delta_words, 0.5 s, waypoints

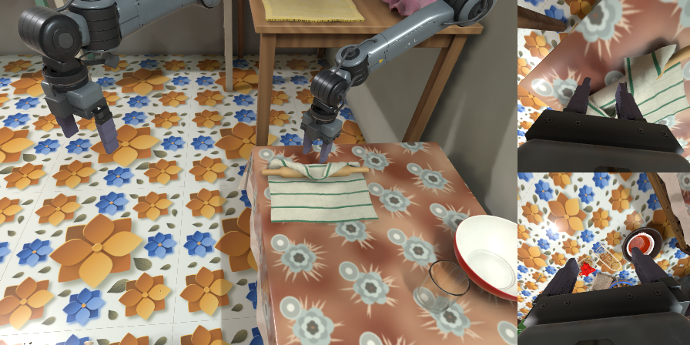R -315 456 544, 0 100 0, 91 0 -42, 94. L 186 645 733, 0 100 0, 75 0 -67, 45. Base. Camera 698, 3 70 71, 100 -4 0

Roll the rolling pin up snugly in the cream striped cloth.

R right 0 L right 3 down 7 near 52 tipaway 0 B500500500
